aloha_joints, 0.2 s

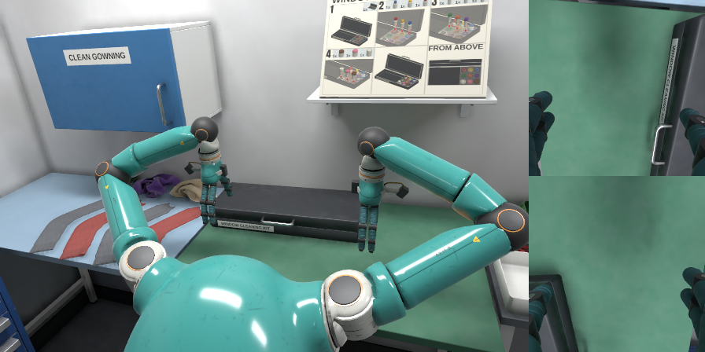R joints 143 92 -64 122 124 -108 -110, 387 -242 157, 7 1 -100, -100 1 -7, 126, tips 0 -74 145, 12 73 146, -12 73 146. L joints 145 80 -64 117 -57 107 76, 404 184 168, 7 -1 -100, 100 -1 7, 126, tips 0 73 146, 12 -72 147, -12 -72 147. Torso joints 266. Base. Camera -465 -302 698, 85 33 -42, 33 -94 -8
[2.523, 1.396, -1.122, 2.044, -0.996, 1.876, 1.332, 1.00, 0.000, 0.073, 0.146, 0.012, -0.072, 0.147, -0.012, -0.072, 0.147, 2.489, 1.609, -1.114, 2.137, 2.162, -1.881, -1.925, 1.00, 0.000, -0.074, 0.145, 0.012, 0.073, 0.146, -0.012, 0.073, 0.146, 0.266, 0.000, 0.000, 0.000]

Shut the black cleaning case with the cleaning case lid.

[2.524, 1.406, -1.117, 2.055, -0.987, 1.878, 1.334, 1.00, 0.000, 0.075, 0.146, 0.012, -0.073, 0.147, -0.012, -0.074, 0.147, 2.490, 1.609, -1.113, 2.136, 2.163, -1.883, -1.925, 1.00, 0.000, -0.075, 0.145, 0.012, 0.074, 0.146, -0.012, 0.074, 0.146, 0.266, 0.000, 0.000, 0.000]
